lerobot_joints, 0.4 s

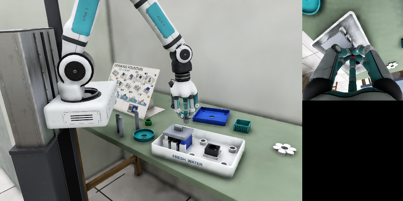R joints -9 14 132 -7 31 46, 457 51 128, 7 -5 -100, 86 -51 9, 10, tips 0 -13 143, 12 -5 143, 7 10 143, -9 12 144, -10 -4 142. Torso joints 689. Base. Camera 310 -798 506, 1 94 -34, 100 -2 -4
{"j1.pos": -9.4, "j2.pos": 13.5, "j3.pos": 131.9, "j4.pos": -6.8, "j5.pos": 30.9, "j6.pos": 46.0, "grip.pos": 7, "thumb_x.pos": 0.0, "thumb_y.pos": -13.1, "thumb_z.pos": 143.4, "index_x.pos": 11.5, "index_y.pos": -4.6, "index_z.pos": 143.1, "middle_x.pos": 6.7, "middle_y.pos": 10.0, "middle_z.pos": 143.1, "ring_x.pos": -8.6, "ring_y.pos": 11.6, "ring_z.pos": 143.9, "little_x.pos": -9.8, "little_y.pos": -3.8, "little_z.pos": 142.2, "t1.pos": 688.6, "forward.pos": 0.0, "left.pos": 0.0, "turn_left.pos": 0.0}

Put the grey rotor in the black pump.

{"j1.pos": 1.9, "j2.pos": 19.6, "j3.pos": 122.6, "j4.pos": -6.8, "j5.pos": 32.5, "j6.pos": 37.0, "grip.pos": 7, "thumb_x.pos": 0.0, "thumb_y.pos": 6.5, "thumb_z.pos": 129.0, "index_x.pos": -14.5, "index_y.pos": 7.4, "index_z.pos": 120.1, "middle_x.pos": -8.4, "middle_y.pos": -14.9, "middle_z.pos": 120.1, "ring_x.pos": 12.4, "ring_y.pos": -13.4, "ring_z.pos": 116.9, "little_x.pos": 10.2, "little_y.pos": 7.2, "little_z.pos": 125.2, "t1.pos": 688.6, "forward.pos": 0.0, "left.pos": 0.2, "turn_left.pos": 0.0}
